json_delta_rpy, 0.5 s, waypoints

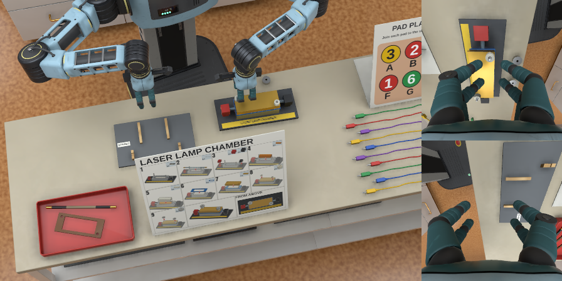R 350 -200 937, 0 0 -100, 98 -21 0, 70, tips 19 -43 131, 19 43 131, -19 43 131, -19 -43 131. L 444 88 908, 0 0 -100, -98 20 0, 29, tips 19 22 131, 19 -23 131, -19 -21 131, -19 21 131. Base. Camera 1239 -310 2625, -36 13 -92, 36 93 -1

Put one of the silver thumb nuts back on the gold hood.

{"right": {"position": {"x": -0.3, "y": 0.3, "z": 0.2}, "rotation": {"roll": -0.1, "pitch": 0.0, "yaw": 0.0}, "thumb": {"thumb_x": 0.0, "thumb_y": -0.3, "thumb_z": 0.0}, "index": {"index_x": 0.0, "index_y": -0.1, "index_z": 0.0}, "middle": {"middle_x": 0.0, "middle_y": -0.3, "middle_z": 0.0}, "ring": {"ring_x": 0.0, "ring_y": -1.0, "ring_z": -0.1}}, "left": {"position": {"x": -61.9, "y": 40.5, "z": -16.5}, "rotation": {"roll": 0.1, "pitch": 0.1, "yaw": 0.0}, "grip": 0.25, "thumb": {"thumb_x": 0.0, "thumb_y": 0.8, "thumb_z": 0.0}, "index": {"index_x": 0.0, "index_y": 0.3, "index_z": -0.1}, "middle": {"middle_x": 0.0, "middle_y": -0.3, "middle_z": 0.1}, "ring": {"ring_x": 0.0, "ring_y": 0.3, "ring_z": 0.1}}, "base": {"forward": 0.1, "left": 0.1, "turn_left": 0.0}}
